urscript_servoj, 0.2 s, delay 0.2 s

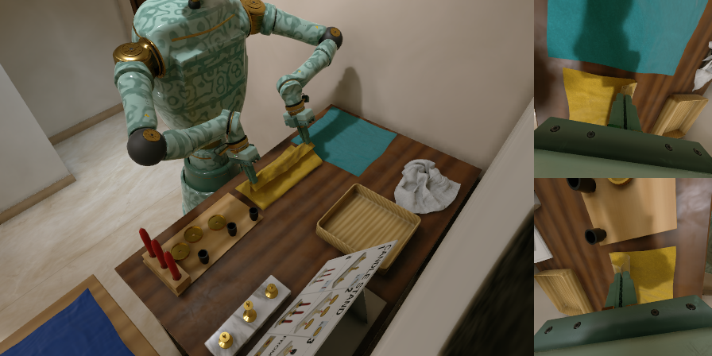R joints 87 35 -112 127 68 -94 43, 409 -121 89, 41 0 -91, -91 1 -41, 2. L joints 77 44 -102 128 65 -96 33, 418 159 86, 43 1 -90, 90 1 43, 2. Torso joints 314. Base. Camera 980 -650 897, -48 50 -72, 74 67 -2
servoj([1.5114, 0.6033, -1.9483, 2.2208, 1.1908, -1.6462, 0.7508]) # right
rq_move(251) # right
servoj([1.3515, 0.7642, -1.7848, 2.2403, 1.1321, -1.6810, 0.5830]) # left
rq_move(251) # left
set_torso([0.314])
set_base([0.000, 0.000, 0.0000])

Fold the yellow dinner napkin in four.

servoj([1.4256, 0.5750, -2.0163, 2.2392, 1.0366, -1.7014, 0.8731]) # right
servoj([1.2515, 0.7617, -1.8409, 2.2615, 0.9517, -1.7075, 0.6662]) # left
rq_move(252) # left
set_base([0.000, 0.000, 0.0001])
